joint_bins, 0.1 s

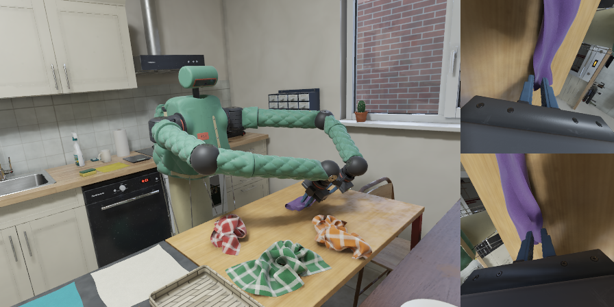R joints 85 13 -100 79 -61 92 -27, 726 104 166, -57 1 -82, 82 0 -57, 16. L joints 86 43 -103 87 117 -106 -46, 724 282 168, -70 0 -72, -72 0 70, 16. Torso joints 691. Base. Camera 1498 -898 707, -77 60 -23, 63 78 -8

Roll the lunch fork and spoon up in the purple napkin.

131 130 127 134 123 123 131 56 130 131 130 135 122 134 131 55 128 128 128 128
